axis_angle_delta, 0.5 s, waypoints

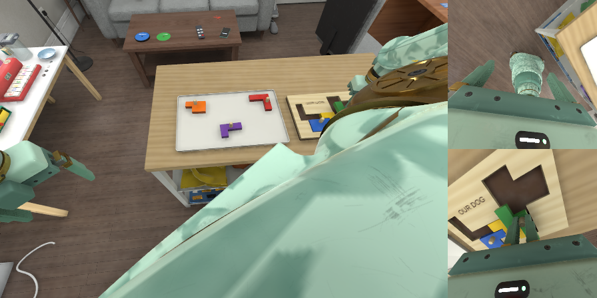R 138 -706 63, 0 0 -100, -76 -65 0, 13. L 389 143 237, 0 0 -100, 0 -100 0, 110. Head -41 62. Camera 109 -43 589, 35 -31 -88, -66 -75 0

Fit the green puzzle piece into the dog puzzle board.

right position: 0.0 0.0 -0.4; rotation: -0.36 -0.15 0.92 0.1; gripper: 0.0
left position: 0.0 0.0 0.0; rotation: 0.01 -0.08 1.00 0.1
